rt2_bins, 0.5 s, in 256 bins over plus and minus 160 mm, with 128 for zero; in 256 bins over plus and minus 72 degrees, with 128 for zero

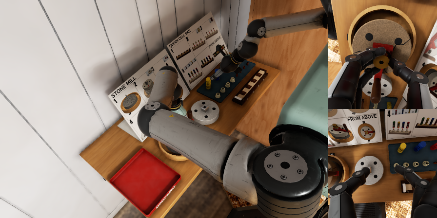R 548 -309 239, 58 -1 -82, -2 -100 0, 49, tips 0 -34 145, 23 103 129, 0 32 147, -23 103 129. L 562 -8 132, -1 0 -100, 100 6 -1, 25, tips 0 20 144, 23 -3 144, 0 -23 147, -23 -10 148. Base. Camera 72 479 1038, 50 -44 -74, -75 -65 -13

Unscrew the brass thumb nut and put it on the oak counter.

0 128 128 128 128 128 128 156 128 128 128 128 128 128 128 128 128 128 128 128 128 129 128 129 128 234 234 128 128 128 128 128 128 128 128 128 128 128 128 128 128 128
